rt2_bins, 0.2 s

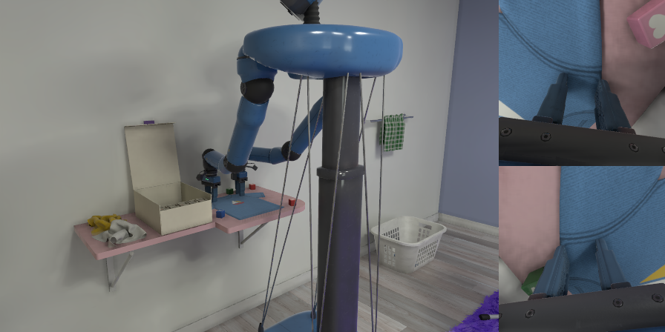R 615 -65 18, 0 0 -100, -99 17 0, 36. L 617 114 19, 0 0 -100, 98 18 0, 36. Base. Camera -892 1002 556, 78 -59 -21, -60 -80 -1

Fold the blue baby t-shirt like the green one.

0 128 128 126 128 128 128 157 128 128 126 128 128 128 156 128 128 128
